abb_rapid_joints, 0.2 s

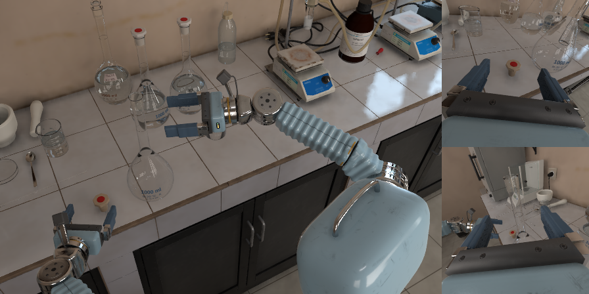R joints -21 14 13 75 45 37 117, 535 80 275, 43 90 -9, 90 -44 -1, 94. L joints 6 -12 -15 111 60 44 83, 510 320 82, 83 -48 -28, -50 -86 -1, 94. Torso joints 238. Camera -173 334 939, 61 -33 -72, -48 -88 0
T_ROB_R: MoveAbsJ [-20.6,14.5,12.8,74.9,44.6,36.9,117.4], vmax, fine, tool0;
T_ROB_R: g_MoveTo 94.0;
T_ROB_L: MoveAbsJ [6.3,-11.6,-14.9,110.6,60.5,44.3,83.0], vmax, fine, tool0;
T_ROB_L: g_MoveTo 94.0;
Set_torso [238.1];

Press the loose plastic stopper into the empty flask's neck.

T_ROB_R: MoveAbsJ [-21.8,20.3,13.6,67.5,44.7,38.4,116.8], vmax, fine, tool0;
T_ROB_L: MoveAbsJ [6.1,-11.3,-14.2,111.2,61.5,41.4,83.2], vmax, fine, tool0;
